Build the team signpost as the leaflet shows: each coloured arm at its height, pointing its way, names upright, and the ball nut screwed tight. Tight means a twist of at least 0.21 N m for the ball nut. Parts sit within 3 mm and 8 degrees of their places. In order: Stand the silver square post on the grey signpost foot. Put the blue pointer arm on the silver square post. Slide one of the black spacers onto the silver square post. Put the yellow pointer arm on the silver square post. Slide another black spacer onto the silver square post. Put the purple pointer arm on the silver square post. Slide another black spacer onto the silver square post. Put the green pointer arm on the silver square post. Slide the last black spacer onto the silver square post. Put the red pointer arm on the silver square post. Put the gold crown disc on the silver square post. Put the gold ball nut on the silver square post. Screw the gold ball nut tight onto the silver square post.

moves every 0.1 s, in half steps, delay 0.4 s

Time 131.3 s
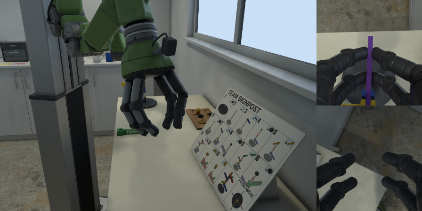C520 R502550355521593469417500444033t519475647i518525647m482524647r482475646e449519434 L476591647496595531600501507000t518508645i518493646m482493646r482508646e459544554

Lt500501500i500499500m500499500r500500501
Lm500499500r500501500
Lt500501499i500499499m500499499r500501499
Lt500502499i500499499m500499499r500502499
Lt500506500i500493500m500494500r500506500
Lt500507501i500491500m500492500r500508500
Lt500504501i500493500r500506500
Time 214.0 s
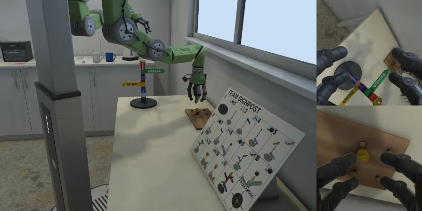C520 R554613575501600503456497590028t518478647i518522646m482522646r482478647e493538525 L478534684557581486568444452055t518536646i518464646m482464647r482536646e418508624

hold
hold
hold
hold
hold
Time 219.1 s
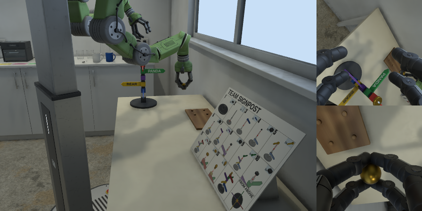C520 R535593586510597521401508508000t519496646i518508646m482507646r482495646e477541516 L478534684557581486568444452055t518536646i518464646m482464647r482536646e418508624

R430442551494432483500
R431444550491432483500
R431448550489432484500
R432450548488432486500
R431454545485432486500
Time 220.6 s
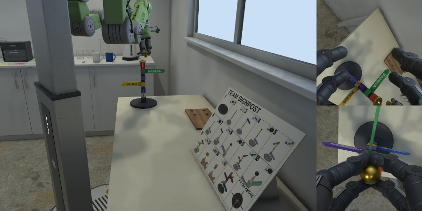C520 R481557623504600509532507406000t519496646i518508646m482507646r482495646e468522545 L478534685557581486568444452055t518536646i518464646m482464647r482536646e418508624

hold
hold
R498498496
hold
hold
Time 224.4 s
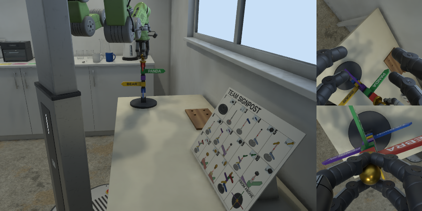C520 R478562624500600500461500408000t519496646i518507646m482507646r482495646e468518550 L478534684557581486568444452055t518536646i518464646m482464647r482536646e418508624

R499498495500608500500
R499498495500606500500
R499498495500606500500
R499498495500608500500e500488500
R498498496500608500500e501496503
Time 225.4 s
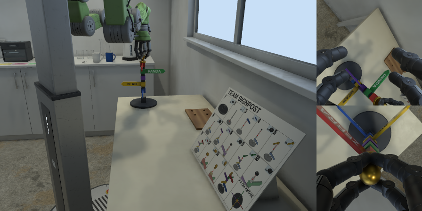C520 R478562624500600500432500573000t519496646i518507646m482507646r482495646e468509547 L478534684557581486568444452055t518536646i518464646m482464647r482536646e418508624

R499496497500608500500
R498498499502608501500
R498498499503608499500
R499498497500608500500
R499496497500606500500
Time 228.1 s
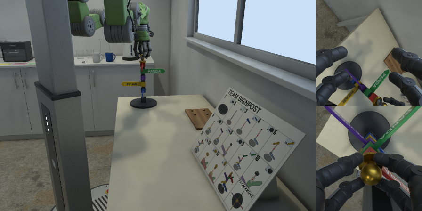C520 R477562624500600500573500432013t519485646i518514646m482514647r482486647e468503547 L478534684557581486568444452055t518536646i518464646m482464647r482536646e418508624

R500498496502412501500
R499498495502400501500
R500496496500394500500
R499496497500394500500
R499496497500394500500
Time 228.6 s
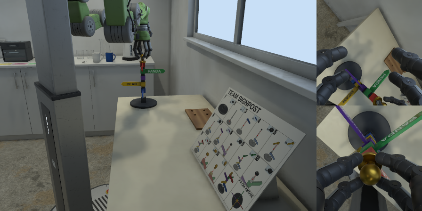C520 R478562624500600500587500451014t519485646i518516647m482516647r482484647e468503547 L478534684557581486568444452055t518536646i518464646m482464647r482536646e418508624

R500498496500394500500
R500498496500394500500
R500496496500394500500
R498496496500394500500
R499496497500394500500
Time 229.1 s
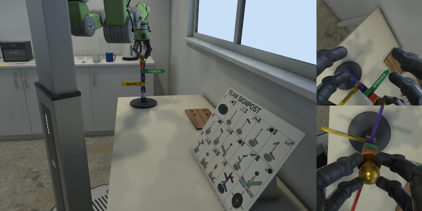C520 R478562624500600500590500543014t519485646i518516647m482516647r482484647e468507547 L478534684557581486568444452055t518536646i518464646m482464647r482536646e418508624

R500498496500394500500
R500498496500394500500
R500498496500394500500
R500496496500394500500
R499496497500394500500
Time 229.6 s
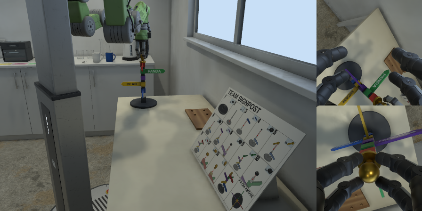C520 R478561624500600500513500599014t519485646i518516647m482516647r482484647e468511548 L478534684557581486568444452055t518536646i518464646m482464647r482536646e418508624

R499498497500394500500
R499500497500394500500
R499498497500394500500
R499498497500394500500
R499498495500394500500e500504504
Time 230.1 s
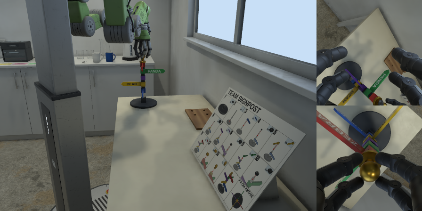C520 R478561624500600500425500566014t519485646i518516647m482516647r482484647e468516549 L478534684557581486568444452055t518536646i518464646m482464647r482536646e418508624

R500498496500394500500
R499498497500394500500e501500503 Le501502503
R499500497500394500500
R499498497500394500500
R500498496502394501500
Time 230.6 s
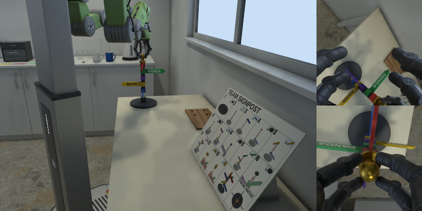C520 R478561624500600499404500473014t519485646i518516647m482516647r482484647e468519550 L478534684557581486568444452055t518536646i518464646m482464647r482536646e418508624

R500498496502394501500
R500500496500394500500
R498500496500398500500
R498498496500416500500
R499498497500440500500
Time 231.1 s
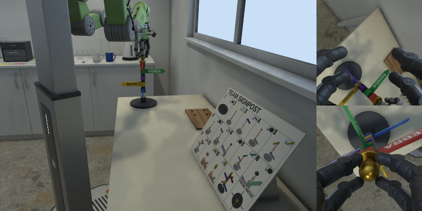C520 R478561624500600500470500405014t519485646i518516647m482516647r482484647e468522551 L478535684557581486568444452055t518536646i518464646m482464647r482536646e418508624

R499498497500468500500
hold
R500498496503498499500
hold
hold
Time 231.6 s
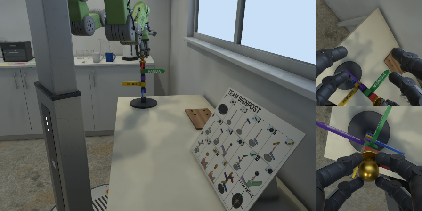C520 R478561624500600500549500413014t519485646i518516647m482516647r482484647e468525552 L478534684557581486568444452055t518536646i518464646m482464647r482536646e418508624

Rt500502500i500497500m500497500r500503500
Rt500504500i500495500m500495500r500505500
Rt500504500i500495500m500495500r500505500
Rt500504500i500495500m500495500r500505500
Rt500504500i500495500m500495500r500505500
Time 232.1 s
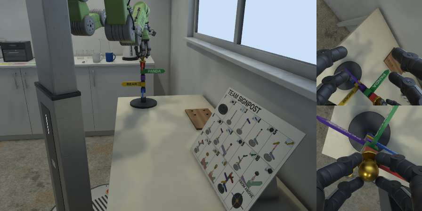C520 R478561624501600501554500416014t519485646i518515647m482515647r482484647e468526551 L478534684557581486568444452055t518536646i518464646m482464647r482536646e418508624

Rt500505500i500495500m500494500r500506500
Rt499505500i500500499m500499499r500500499
Rt499505498i500492496m500492496r500509496
Rt499515492i500476487m500476487r500524487
Rt500524485i500463476m500464476r500537476
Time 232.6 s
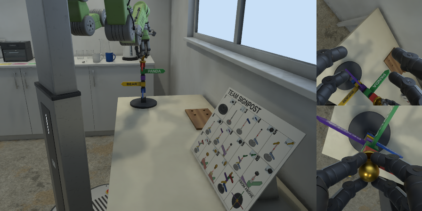C520 R478561624501600501554500416002t519491647i518509647m482509647r482490647e468526551 L478534684557581486568444452055t518536646i518464646m482464647r482536646e418508624

R499496497500506500500t500526482i500462472m500462472r500538472
R499496497500534500500i500462473m500462472r500538472
R499494497500566500500t499525483m500463472
R499494497500588500500
R499496497500600500500
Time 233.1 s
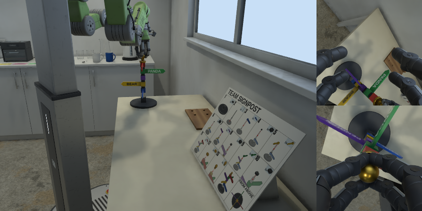C520 R478561624500600500553500415000t519495645i518505645m482504645r482494646e468526551 L478535685557581486568444452055t518536646i518464646m482464647r482536646e418508624

R499496497500604500500
R500496496500606500500
R500496496501606498500
R499496497501606498500
R499496497500606500500
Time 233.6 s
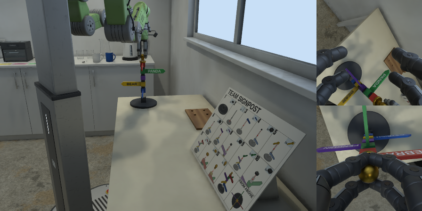C520 R478561624500600499485500401000t519495645i518505645m482504645r482495646e468522551 L478534684557581486568444452055t518536646i518464646m482464647r482536646e418508624

R500496496502606501500
R500496496502606501500
R499496497500606500500
R499496497500606500500i500463472
R499496497500606500500
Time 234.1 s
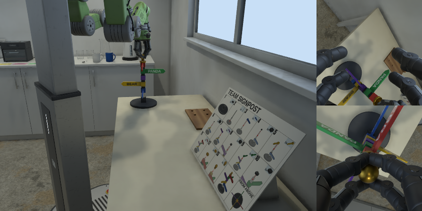C520 R478561624500600499409500458000t519495645i518505645m482504645r482495646e468516549 L478534684557581486568444452055t518536646i518464646m482464647r482536646e418508624

R500496496500606500500
R499496495500606500500
R499496495500606500500e502496501 Le501498503
R499496497500604500500
R499496497500604500500
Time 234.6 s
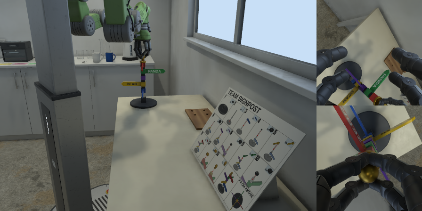C520 R478561624500600499415500552000t519495645i518505645m482504645r482495646e468511548 L478534684557581486568444452055t518536646i518464646m482464647r482536646e418508624

R499496497500606500500
R500496496501606498500
R500496496501606498500
R498496496500606500500
R499494497500606500500
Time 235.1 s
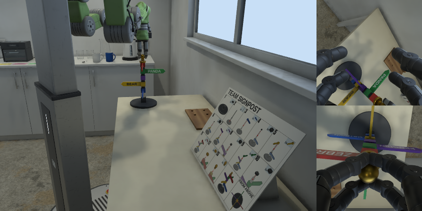C520 R478561624499600499496501600000t519495645i518505645m482504645r482495646e468507547 L478534684557581486568444452055t518536646i518464646m482464647r482536646e418508624

R499494497501606498500
R500496496501606498500
R499496495502606501500
R499494495502604501500
R498494496500584500500
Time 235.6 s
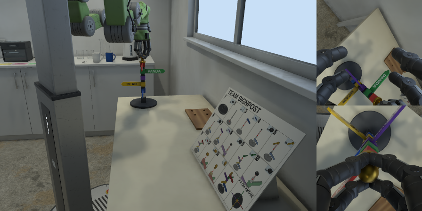C520 R478561624500600500581500559000t519495645i518505645m482504645r482495646e468502547 L478535684557581486568444452055t518536646i518464646m482464647r482536646e418508624

R499496497500562500500
R499494497500534500500
hold
hold
hold
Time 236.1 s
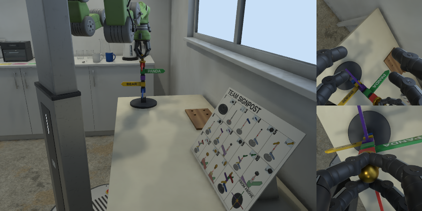C520 R478561624500600500597500476000t519495645i518505645m482504645r482495646e468502546 L478534684557581486568444452055t518536646i518464646m482464647r482536646e418508624

hold
hold
R499492495
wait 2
R499492497
hold
Rt499523485i500465475m500466475r500535475
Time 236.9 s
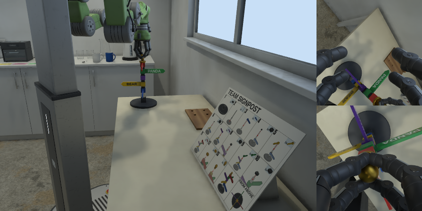C520 R478561624500600500594500466000t519495645i518505645m482504645r482495646e468502546 L478535685557581486568444452055t518536646i518464646m482464647r482536646e418508624

Rt499512493i500480488m500480488r500521488
Rt499496499i500501498m500501498r500500498
Rt499490501i500510501m500511501r500490501
Ri500511502r500490501
Rt499492502i500510502m500509502r500490501
Rt500497501i500504501m500504501r500495501
